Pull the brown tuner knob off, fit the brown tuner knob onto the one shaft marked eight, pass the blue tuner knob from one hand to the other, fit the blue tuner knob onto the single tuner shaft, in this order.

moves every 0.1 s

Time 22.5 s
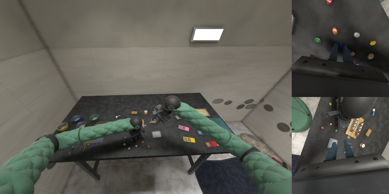C539 R516640355459590513440463571024e641640295 L485692351500600500413500450016e366633309

hold
L500498499500500500495
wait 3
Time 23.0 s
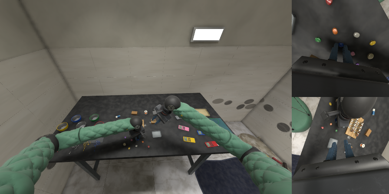C539 R516639355459590513440463571024e641640295 L485692351500600500413500450016e366633309

L499495499
L499491499
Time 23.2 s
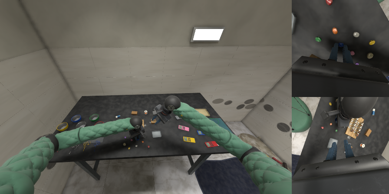C539 R516640355459590513440463571024e641640295 L485691351500600500413500450016e366633309

L500484499498500498500
L502477499496501496500
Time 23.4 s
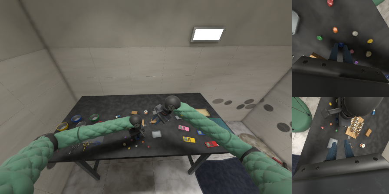C539 R516639355459590513440463571024e641640295 L485687351502600498413500450016e366632310

L504473498493502493500e498496502
L506472498489503490500e499498501
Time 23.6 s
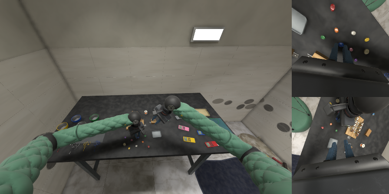C539 R516639355459590513440463571024e641640295 L486681351507599492412502452016e365630310

L508472499487504488500
L510472500486504487500
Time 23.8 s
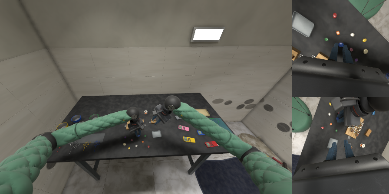C539 R516639355459590513440463571024e641640295 L488675351516597481411506454016e364630310

L513473502486504487500
L516475503487504487500
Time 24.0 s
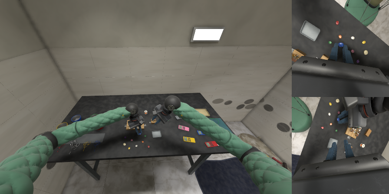C539 R516639355459590513440463571024e641640295 L490671351522594473411508456016e365630311

L519476505487504486500
L521479506487504486500
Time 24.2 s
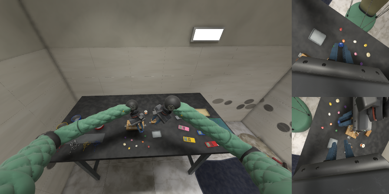C539 R516639355459590513440463571024e641640295 L494666352530588464411513457016e367630312

L522481507487503486500
L523482507487503486500
